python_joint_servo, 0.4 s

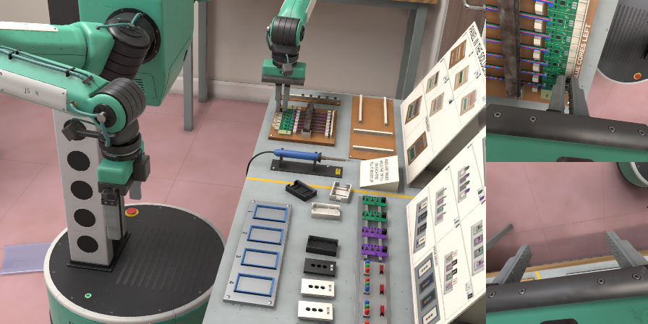R joints 65 131 -68 117 106 -85 -12, 208 -661 928, 0 0 -100, 0 100 0, 110. L joints 98 26 -103 124 -90 78 7, 412 43 814, 0 -1 -100, -100 1 0, 7. Torso joints 493. Base. Camera 543 -1580 1621, -12 85 -52, 99 16 3
right.servo_j([1.128, 2.286, -1.189, 2.034, 1.842, -1.478, -0.209])
right.gripper.move(0.110)
left.servo_j([1.707, 0.455, -1.798, 2.167, -1.569, 1.356, 0.121])
left.gripper.move(0.007)
torso.move(0.493)
base.move(0.000, 0.000, 0.000)

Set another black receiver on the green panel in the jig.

left.servo_j([1.697, 0.454, -1.807, 2.167, -1.583, 1.350, 0.122])
left.gripper.move(0.005)
